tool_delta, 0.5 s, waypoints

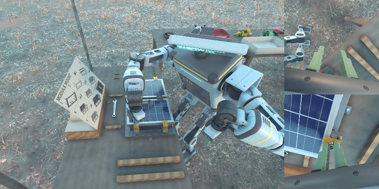R -37 706 517, 0 100 -1, 56 0 -83, 12. L 319 654 374, -1 100 0, -82 -1 -57, 34. Base. Camera 1643, 0 69 73, 100 0 0

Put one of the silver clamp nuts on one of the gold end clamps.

R500499506500500500488 L500500500500500500500
